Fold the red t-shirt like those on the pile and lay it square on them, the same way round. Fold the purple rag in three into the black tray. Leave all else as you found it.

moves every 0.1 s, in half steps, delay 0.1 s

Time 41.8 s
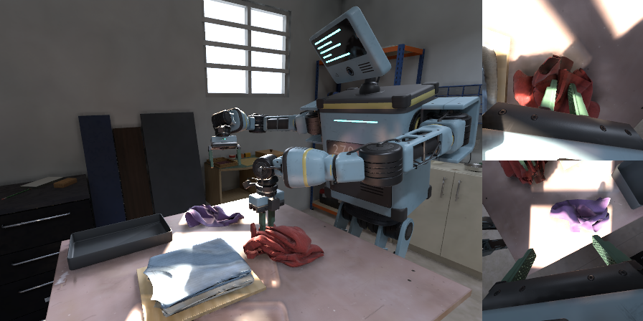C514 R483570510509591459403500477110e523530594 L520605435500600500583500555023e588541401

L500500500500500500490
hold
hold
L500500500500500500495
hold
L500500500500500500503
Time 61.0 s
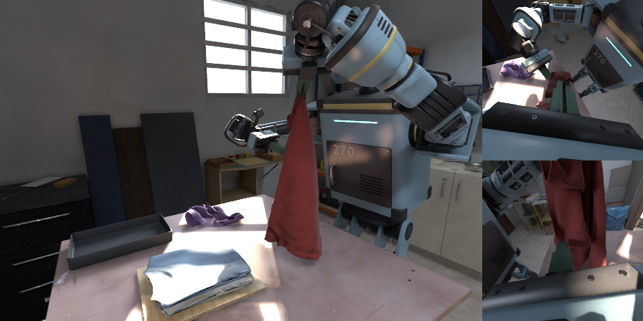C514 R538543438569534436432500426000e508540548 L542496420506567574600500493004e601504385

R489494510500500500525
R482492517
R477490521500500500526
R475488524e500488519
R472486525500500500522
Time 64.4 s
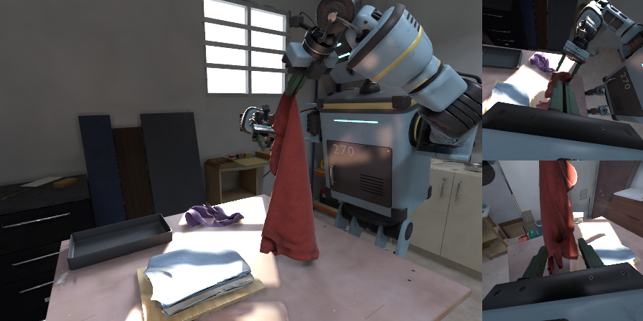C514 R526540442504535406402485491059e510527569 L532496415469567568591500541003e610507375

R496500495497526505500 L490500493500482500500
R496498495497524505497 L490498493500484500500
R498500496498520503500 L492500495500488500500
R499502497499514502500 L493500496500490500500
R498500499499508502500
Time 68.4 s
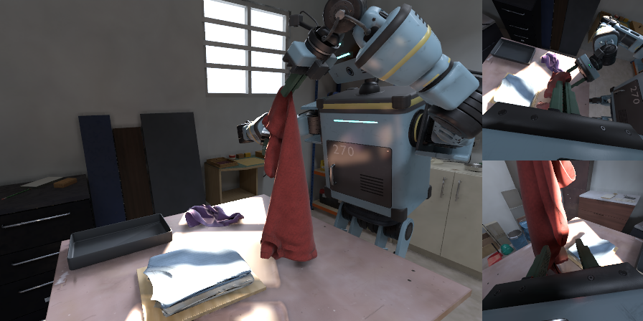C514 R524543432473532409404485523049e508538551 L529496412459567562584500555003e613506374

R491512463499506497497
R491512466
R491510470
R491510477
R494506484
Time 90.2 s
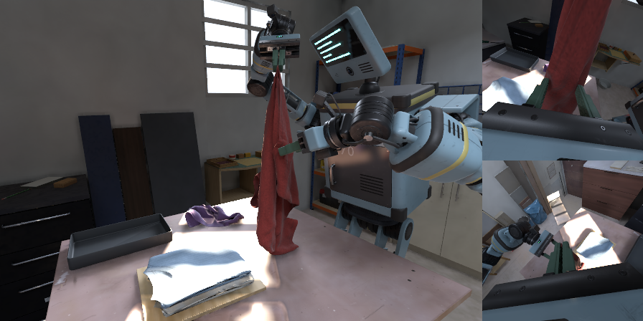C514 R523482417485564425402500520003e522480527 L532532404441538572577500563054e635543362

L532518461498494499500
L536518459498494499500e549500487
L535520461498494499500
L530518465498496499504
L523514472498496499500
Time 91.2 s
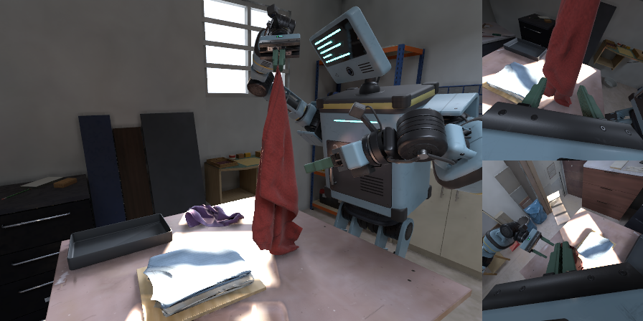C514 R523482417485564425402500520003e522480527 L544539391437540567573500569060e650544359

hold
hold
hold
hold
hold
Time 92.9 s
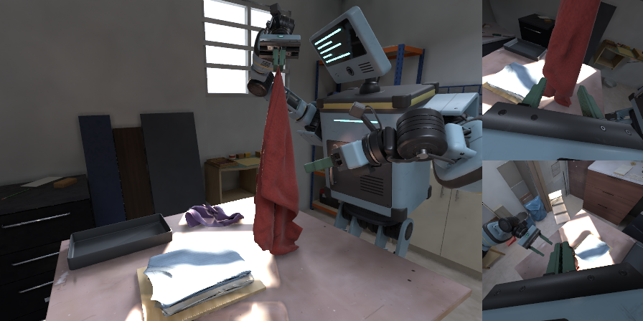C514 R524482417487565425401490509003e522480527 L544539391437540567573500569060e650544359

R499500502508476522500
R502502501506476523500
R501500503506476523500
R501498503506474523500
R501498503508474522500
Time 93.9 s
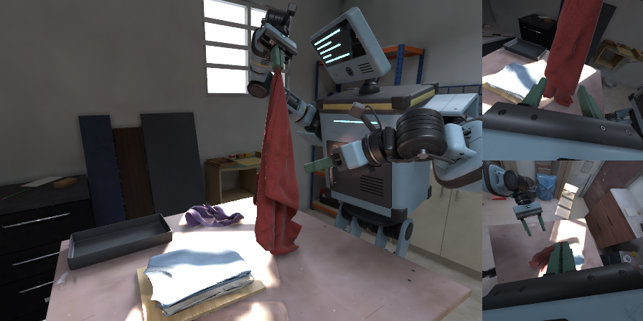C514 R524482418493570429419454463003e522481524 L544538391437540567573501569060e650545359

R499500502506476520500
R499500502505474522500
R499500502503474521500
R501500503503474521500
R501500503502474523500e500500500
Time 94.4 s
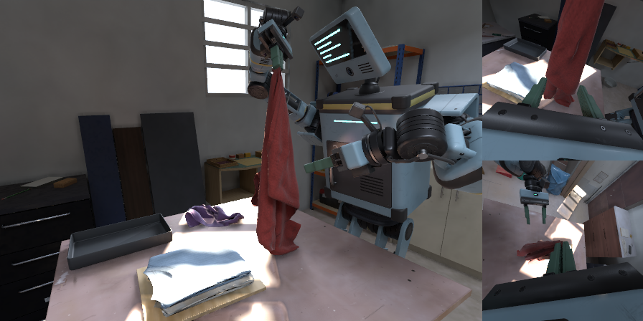C514 R524482419497573431444442441003e522482522 L544539391437540567573500569060e650545359

R502500501502472523500
R502500501503472521500
R499504502504474519500
R499500502503474521500
R501498503502474523500
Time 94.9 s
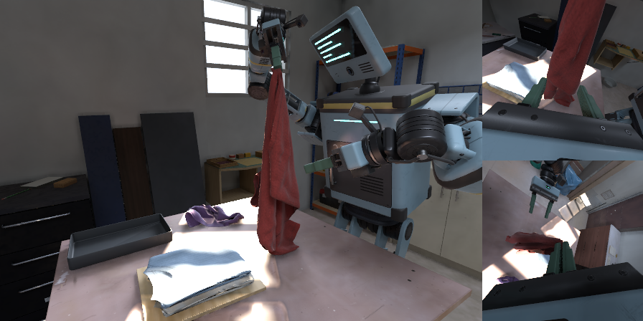C514 R524482419499574433475435428003e522483521 L544539391437540567573500569060e650544359

R501500503503474521500
R501500503503474521500
R502500501503474521500e503498499
R501498503501476520500
R501498503502478518500
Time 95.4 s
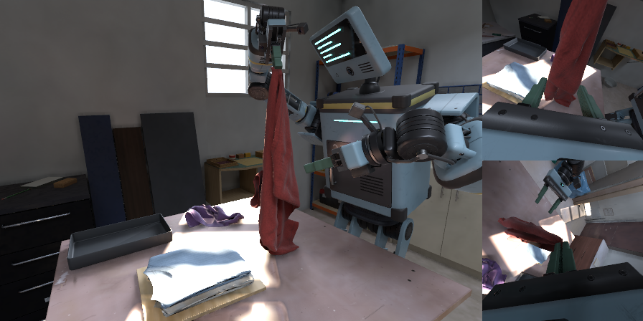C514 R524482420501576435506435424003e522483520 L544539391437540567573500569060e650544359

R499500502503482514500
R500500500501486510500
hold
hold
R500500500500500500500
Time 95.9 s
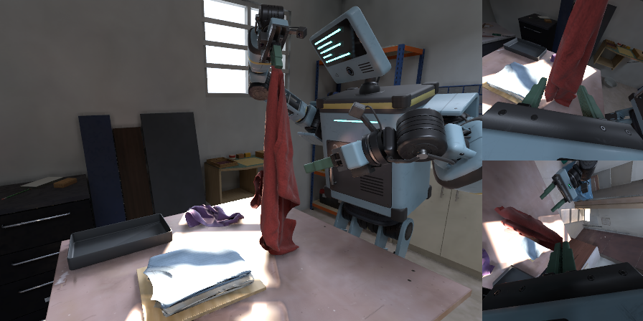C514 R524482420502576435519436425003e522484519 L544539391437540567573500569060e650544359

hold
R500500500
hold
R501500498501502498500 L506500494499498497500
R503500495499508494500 L516504482496498495500
R507498493498512489500 L531506467493498493500
R507498490495518485500 L544510457490498489500
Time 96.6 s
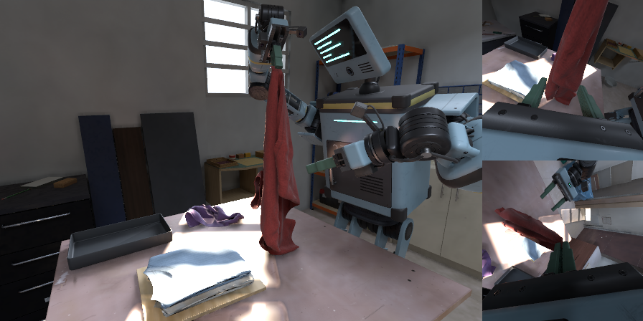C514 R524482420502576435516436425003e523483519 L545539389437542565572500569060e652544359

R509500487495522482500 L553512448487496487500
R508500484494524480500 L560514441485496486500e552472493
R509500482495526478500 L565514437485496486500
R511500483495526478500e504494500 L565514437485494486500
R511500483494526477500e503494502 L562514438485494486500
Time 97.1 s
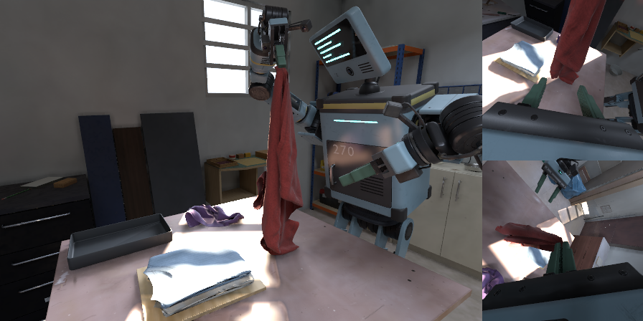C514 R527482415501573432485432428003e523483518 L562543373441558556569500572060e666537357

R508500484494528477500 L557514444485496486500
R508500484494528477500 L549512453489498488500
R509500482495526478500 L538508463492498490500
R509500482495526478500 L525506473494498494500
R508500484494526477500 L510502488
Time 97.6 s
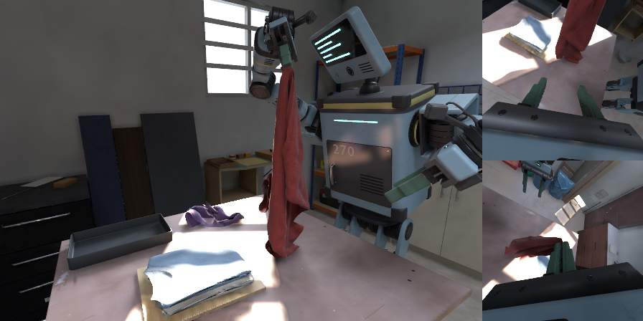C514 R529482411498570428456435438003e524482517 L575546361446569548567500575060e673534358

R508500484494526477500 L503500499499500497500
R508500484494526477500 L499500502
R509500482494526477500
R512502482495524475500e508492491
R513504480496524473500e510492492
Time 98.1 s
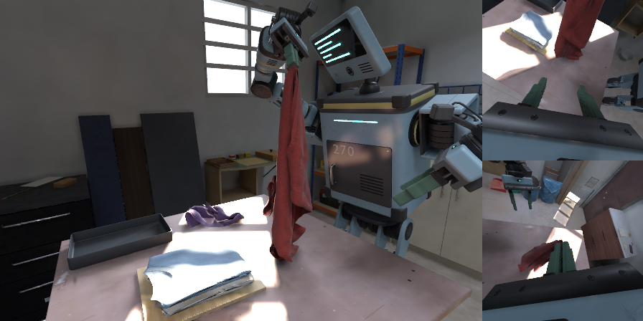C514 R531482406494566425429445456003e525482515 L576546360447571547566500575060e673534358

R512506482496522473500
R512504482495522475500 L500498500
R509508479494524472500
R510504480494524472500
R510504480496524473500
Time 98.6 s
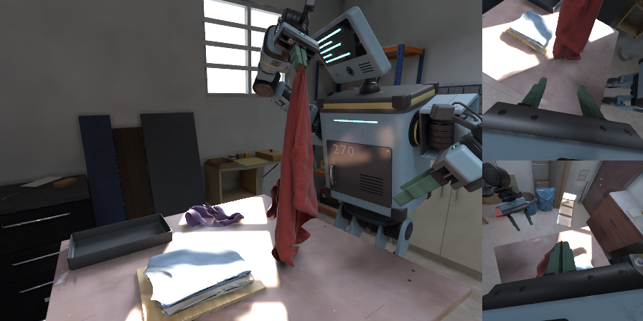C514 R535484400494564424408466479003e528481511 L576546360447571547566500575060e673534358

R510504480495522475500
R512504482495522475500
R512506482496524473500
R510506480493524474500
R509514487495520478500e505496496
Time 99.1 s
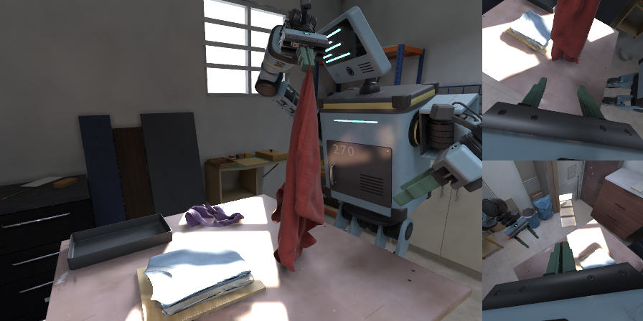C514 R538485396492563423401487499003e530481508 L576546360447571547566500575060e673534358

R507530500499512483500
R503544514502504489500
R498560525505496496500
R495566530506492499500
R497568531506492499500e469526530
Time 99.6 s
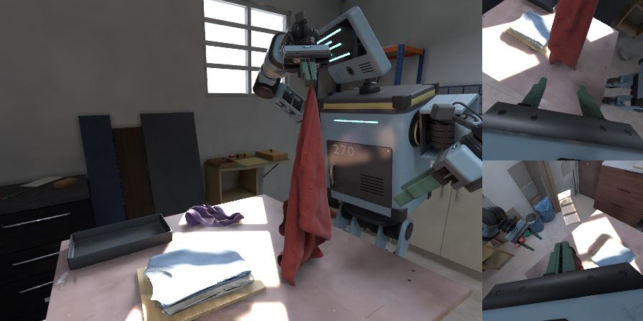C514 R539495397493564423400500508003e526483510 L576546360447571547566500575060e673534358

R499566535506492499500e472524532
R498564539507492500500e472526536
R497558546506492502500e474524540
R493562551506492499500e472530544 L500504500500500500500
R497550553503492499500
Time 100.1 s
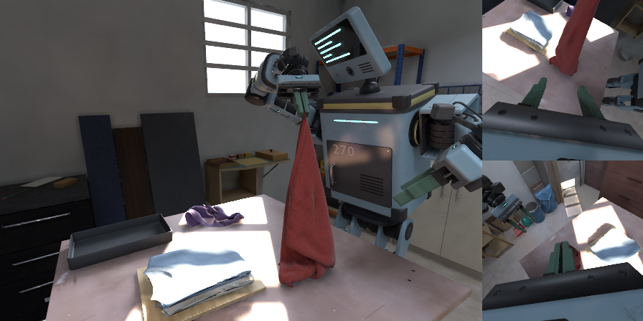C514 R538515408500568427400500500003e517492523 L576546360447571547566500575060e674533358

R496556554504492500500
R497554553506492502500
R495554552504494500500
R495554552504494500500
R495556552506492499500e488524545
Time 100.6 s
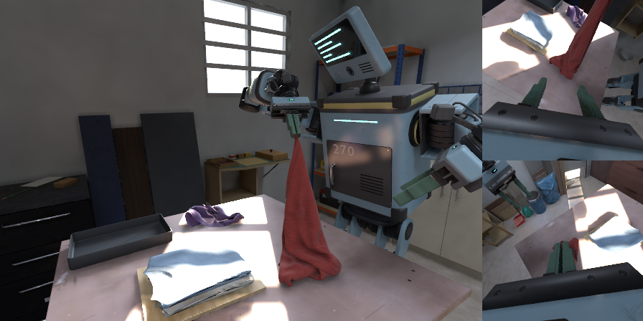C514 R537529423504571429400499494003e511501536 L576546359447571547566500575060e674534358

R497554553506492499500
R497554553504492500500
R497552553504492500500
R494556553504494500500
R494556553504494500500
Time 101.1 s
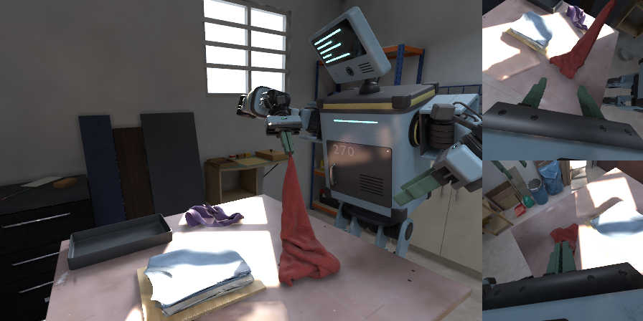C514 R536544438509573433401500486003e508509549 L576546359447571547566500575060e674534357

R495554552506492502500
R497554553506492502500
R496552554504494500500e506522554
R495550556504494500500e509520553
R494548558504494500500e512522555
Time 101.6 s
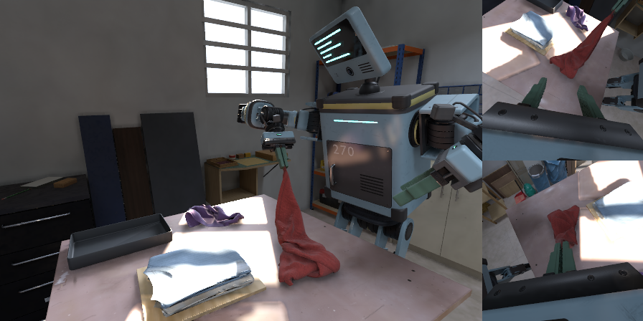C514 R535559453513576437402500480003e509516564 L576546359447571547566500575060e674534358

R495548559504492500500
R495546559504492500500
R495546559504494500500
R495544559503494502500
R494546561504494500500
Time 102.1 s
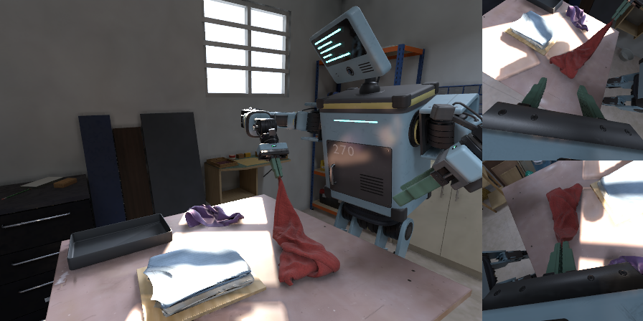C514 R534571467516579440403500474003e513522576 L576546359447571547566500575060e674534358

R495546559503492499500
R495546559503492499500
R493546559503494502500
R494544558503494502500
R495542552504494500500
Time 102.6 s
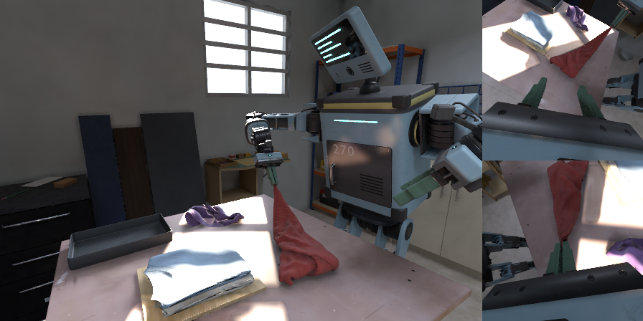C514 R532583484519580443405500468003e521527591 L576546359447571547566500575060e674534358

R495536544504496500500
R496528536503496502500 L500500500
R498516522
R500508512
hold
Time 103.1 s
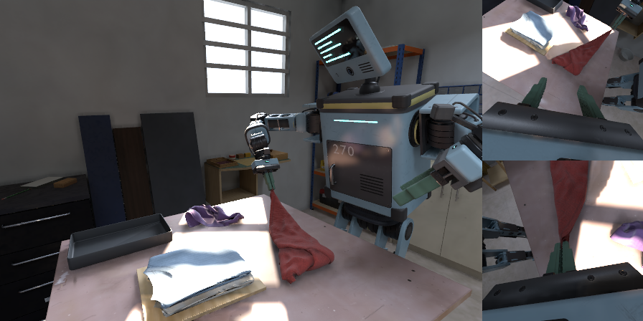C514 R532592495521582446407500464003e527529599 L576546360447571547566500575060e674534358

hold
hold
hold
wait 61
L487508513497504498500
L474516526492510495500
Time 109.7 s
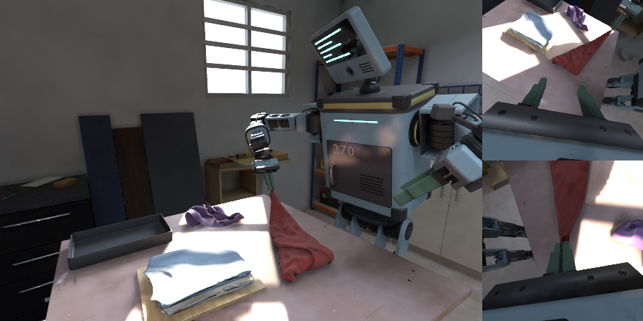C514 R532592496521582447407500464003e527529599 L576547361448571547567500574060e672534357

L459524538487516491500
L451528547483520489500
L443534556481522485500
L439538558479524484500e407500504
L435540560478524486500
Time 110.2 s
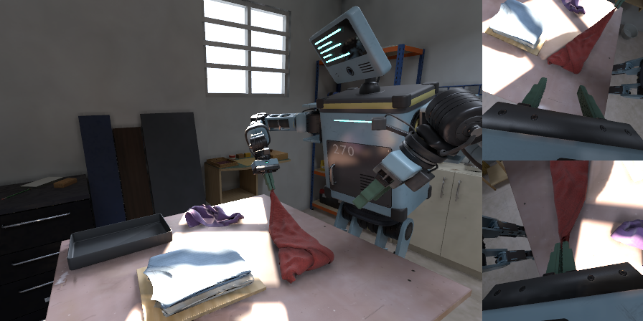C514 R532592496521582447407500464003e527529599 L561555374466583543580502560060e652536357

L436538559478524486500
L438536560478526486500
L438540560478526486497
R500500500 L441546557479526489500
L447550556478526493500
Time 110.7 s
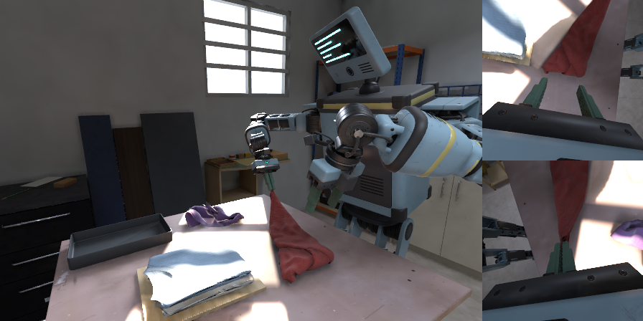C514 R532592496521582447407500464003e527529599 L545565388485593532591501541057e630536363

L453554555479526496500e433500538
L457556556478528498496
L458556554476528496500
L456556553477528495500
L459552549481526497500
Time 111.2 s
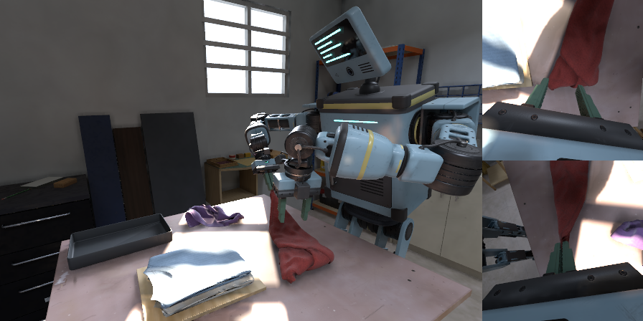C514 R532592495521582447407500464003e527529599 L531582405497599512599501512053e606537377

L463546545482522498497
L473536535484518499500
L478526526488514500500
L487514513
hold
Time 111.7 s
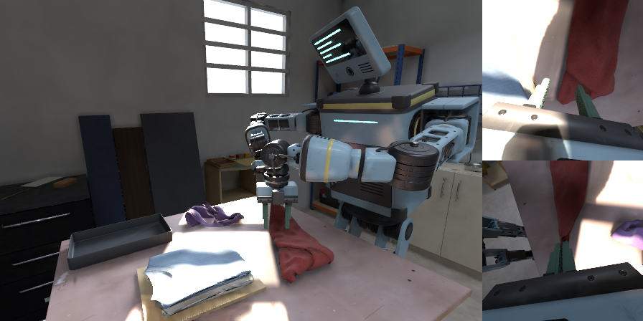C514 R532592496521582447407500464003e527529599 L524590413500600500600500497050e596539387

L500500500500500500500
hold
L500500500
hold
hold
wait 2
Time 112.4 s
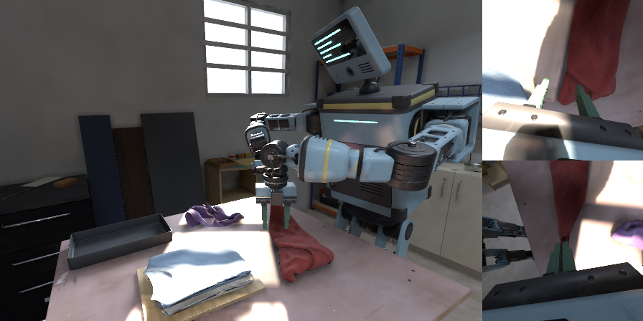C514 R532592495521582447407500464003e527529599 L524591413500600500600500497050e596539388

hold
L502502501500494500500
L503504502500486500500
L504506500500480500500
L506506502500474500497
L508508503500470500500
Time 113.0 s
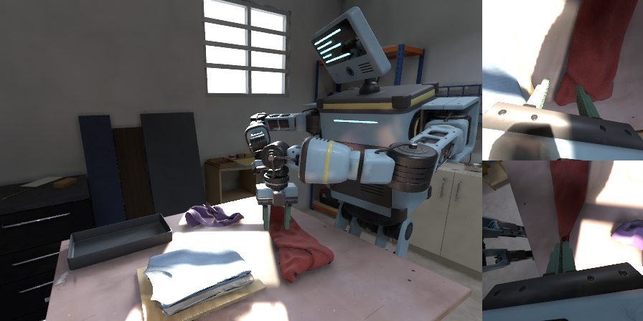C514 R532592495521582447407500464003e527529599 L525592413500600500599500512050e597540387

L508510503500468500500
L508510503500468500500
L508510503500466500500e505502496
L508508503500466500500
L505508503500466500500
